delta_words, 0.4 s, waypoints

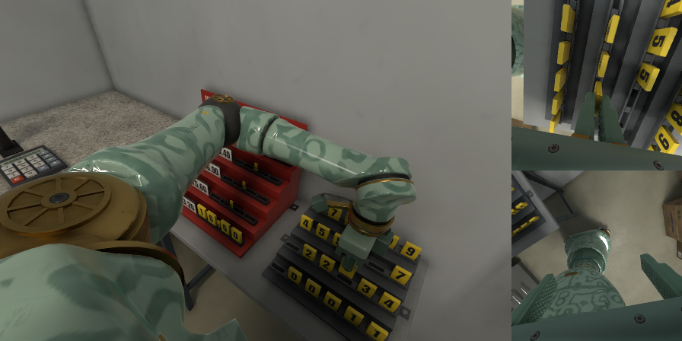R 286 127 -78, 0 100 0, 56 0 -83, 110. L 190 455 280, 0 100 0, 63 0 78, 7. Base. Head 56 38. Camera 553, 0 62 78, 100 0 0

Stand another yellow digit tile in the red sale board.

R right 0 L left 42 up 71 away 32 tipaway 0 close 7 B500500500 E500500
